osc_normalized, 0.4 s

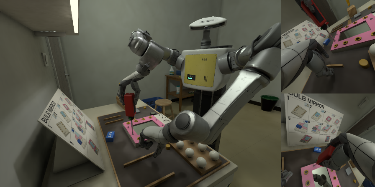R 699 -22 218, 2 1 -100, 53 -85 0, 35, tips 14 25 134, 26 76 135, 8 78 135, -11 76 131. L 713 120 50, 7 -25 -97, -27 93 -26, 27, tips 14 -21 134, 16 -81 135, 7 -47 80, -11 -43 71. Base. Camera 1000 444 426, -59 -75 -29, -78 63 -5

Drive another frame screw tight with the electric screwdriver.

[0.001, 0.003, 0.067, -0.003, -0.005, 0.138, 0.60, 0.000, -0.006, -0.001, 0.000, 0.000, 0.000, 0.000, 0.000, 0.000, 0.000, 0.000, 0.000, 0.002, 0.000, -0.002, 0.000, 0.000, 0.000, 0.48, 0.000, 0.000, 0.000, 0.000, 0.000, 0.000, 0.000, 0.000, 0.000, 0.000, 0.000, 0.000, 0.000, 0.000, 0.000]
